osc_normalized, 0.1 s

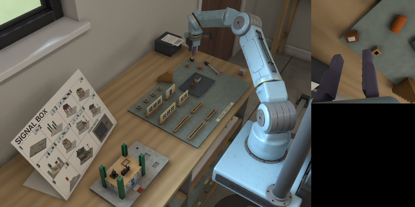R 615 -367 77, 0 0 -100, -86 51 0, 31. Base. Camera -74 943 1062, 43 -60 -68, -82 -58 0

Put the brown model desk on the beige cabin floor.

[0.004, -0.019, -0.026, 0.003, 0.002, 0.007, 0.15, 0.000, 0.000, 0.000]
